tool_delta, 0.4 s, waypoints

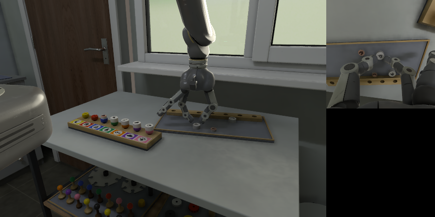R 111 299 712, 0 100 0, -94 0 34, 16, tips 0 -21 176, 30 125 157, 0 19 178, -30 125 157. Base. Camera 351, -1 35 94, 100 2 0

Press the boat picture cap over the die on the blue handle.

R499502509500500500487t500507500i500501500m500492500r500500500 B500500500
